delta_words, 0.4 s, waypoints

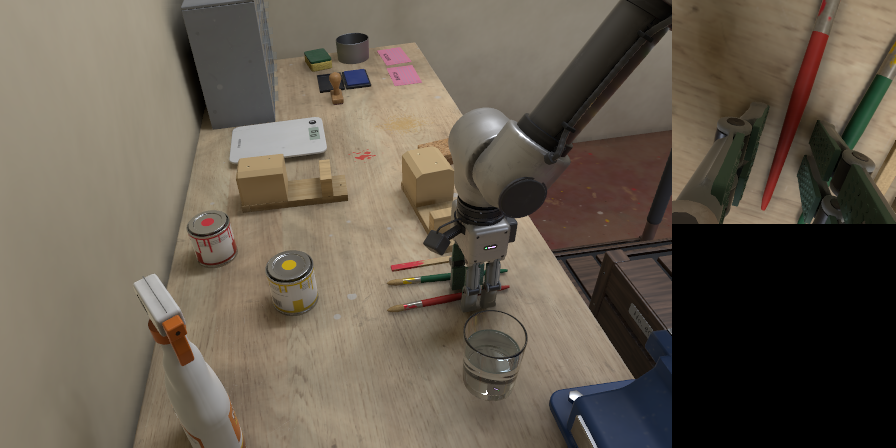R 156 590 565, 0 100 0, -17 0 99, 36. Camera 608, -6 62 78, 100 9 0

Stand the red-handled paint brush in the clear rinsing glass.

R right 0 tipaway 0 close 36
